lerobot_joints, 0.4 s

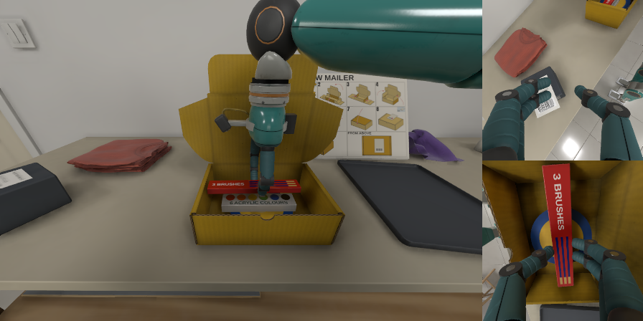R joints 75 32 -60 92 72 -95 70, 458 -40 873, 0 1 -100, 100 1 0, 25, tips 0 -21 145, 12 21 146, -12 22 146. L joints -19 71 40 117 101 -71 40, 360 435 999, 50 -41 -77, -80 -55 -23, 36, tips 0 27 146, 12 -26 146, -12 -25 146. Torso joints 477. Base. Head 0 28. Camera 199 0 1059, 88 0 -47, 0 -100 0
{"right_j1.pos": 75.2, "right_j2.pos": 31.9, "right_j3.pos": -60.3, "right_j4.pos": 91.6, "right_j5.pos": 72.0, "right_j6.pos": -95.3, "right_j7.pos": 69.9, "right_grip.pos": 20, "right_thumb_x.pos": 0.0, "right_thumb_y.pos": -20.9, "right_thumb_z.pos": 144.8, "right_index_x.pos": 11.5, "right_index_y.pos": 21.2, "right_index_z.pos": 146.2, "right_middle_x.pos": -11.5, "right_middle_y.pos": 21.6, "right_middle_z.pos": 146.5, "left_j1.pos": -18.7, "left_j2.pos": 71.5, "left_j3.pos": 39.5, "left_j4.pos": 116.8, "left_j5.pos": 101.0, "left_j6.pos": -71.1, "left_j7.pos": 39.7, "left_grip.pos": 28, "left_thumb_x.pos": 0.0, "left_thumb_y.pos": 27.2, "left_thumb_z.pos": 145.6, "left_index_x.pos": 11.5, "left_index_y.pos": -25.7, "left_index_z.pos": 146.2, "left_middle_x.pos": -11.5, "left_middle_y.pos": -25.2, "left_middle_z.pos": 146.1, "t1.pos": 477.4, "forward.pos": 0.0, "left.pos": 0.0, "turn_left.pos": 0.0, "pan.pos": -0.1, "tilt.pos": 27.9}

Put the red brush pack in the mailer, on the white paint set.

{"right_j1.pos": 73.7, "right_j2.pos": 31.2, "right_j3.pos": -61.3, "right_j4.pos": 90.6, "right_j5.pos": 70.3, "right_j6.pos": -93.6, "right_j7.pos": 69.3, "right_grip.pos": 9, "right_thumb_x.pos": 0.0, "right_thumb_y.pos": -11.7, "right_thumb_z.pos": 141.8, "right_index_x.pos": 11.5, "right_index_y.pos": 15.6, "right_index_z.pos": 144.6, "right_middle_x.pos": -11.5, "right_middle_y.pos": 14.5, "right_middle_z.pos": 144.8, "left_j1.pos": -18.7, "left_j2.pos": 71.4, "left_j3.pos": 39.5, "left_j4.pos": 116.8, "left_j5.pos": 101.0, "left_j6.pos": -71.1, "left_j7.pos": 39.6, "left_grip.pos": 29, "left_thumb_x.pos": 0.0, "left_thumb_y.pos": 27.5, "left_thumb_z.pos": 145.1, "left_index_x.pos": 11.5, "left_index_y.pos": -25.8, "left_index_z.pos": 146.0, "left_middle_x.pos": -11.5, "left_middle_y.pos": -25.6, "left_middle_z.pos": 146.2, "t1.pos": 477.4, "forward.pos": 0.0, "left.pos": 0.0, "turn_left.pos": 0.0, "pan.pos": -0.1, "tilt.pos": 27.9}
